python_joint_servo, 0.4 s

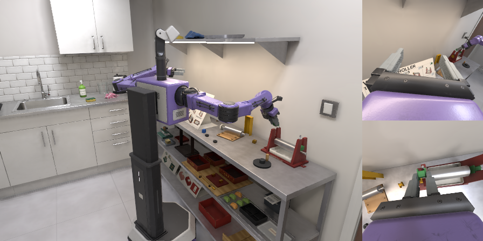R joints 99 105 82 111 56 68 6, 477 -554 199, 56 -14 -82, -25 -97 -1, 21. L joints 114 104 84 131 -27 -34 139, 462 249 435, 65 -76 -7, -76 -64 -7, 94. Torso joints 819. Base. Camera -835 -1153 691, 63 70 -33, 74 -68 -2
right.servo_j([1.725, 1.833, 1.428, 1.944, 0.970, 1.194, 0.109])
right.gripper.move(0.021)
left.servo_j([1.983, 1.822, 1.459, 2.295, -0.466, -0.588, 2.430])
left.gripper.move(0.094)
torso.move(0.819)
base.move(0.000, 0.000, 0.000)

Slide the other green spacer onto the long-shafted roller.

right.servo_j([1.719, 1.829, 1.400, 1.934, 0.959, 1.154, 0.139])
right.gripper.move(0.000)
